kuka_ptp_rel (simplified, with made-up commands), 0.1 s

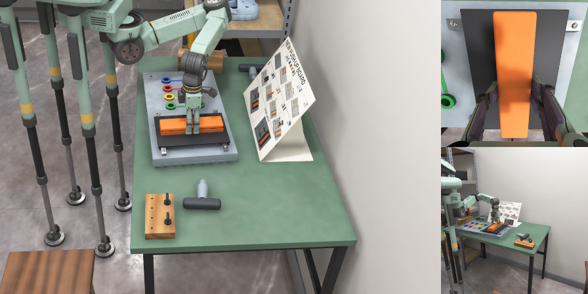R joints -35 105 82 132 73 86 -118, 513 -194 82, 0 0 -100, 34 -94 0, 55. Torso joints 606. Base. Camera 786 -1621 1197, -9 76 -64, 98 16 6

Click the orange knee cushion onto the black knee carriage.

PTP_REL {A1 -0.03, A2 0.06, A3 -0.09, A4 0.06, A5 0.03, A6 -0.01, A7 -0.02}
GRIP(70.1)
